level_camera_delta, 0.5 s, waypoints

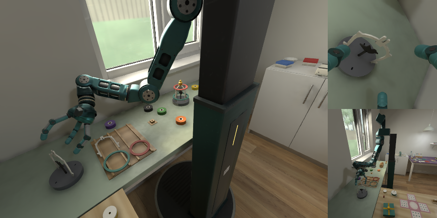R -394 361 387, -48 55 -68, -87 -26 41, 108, tips 0 -63 152, 54 31 152, -54 31 153. Base. Camera 481, -4 53 84, 100 8 0

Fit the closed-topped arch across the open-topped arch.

R514529527534556456501i500500500m500500500 B500500500
